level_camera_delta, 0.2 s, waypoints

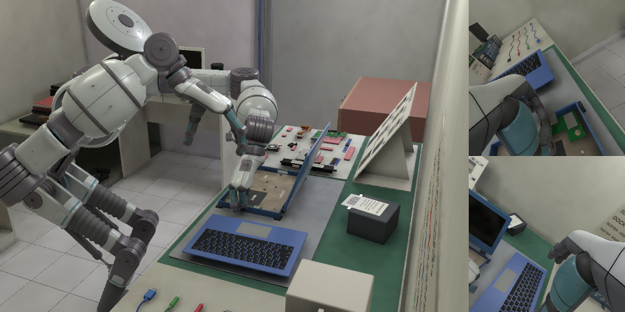R -56 443 1055, 1 100 0, 94 -1 -34, 119, tips 21 -14 152, 30 130 154, 6 130 155. L 12 742 1240, 0 100 3, 31 -3 95, 2, tips 24 -42 133, 27 -74 135, 9 -55 79. Base. Camera 754, -1 41 91, 100 1 0

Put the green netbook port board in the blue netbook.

R500500500t500500500 L500500500500500500498t501498499i501504498m500500500
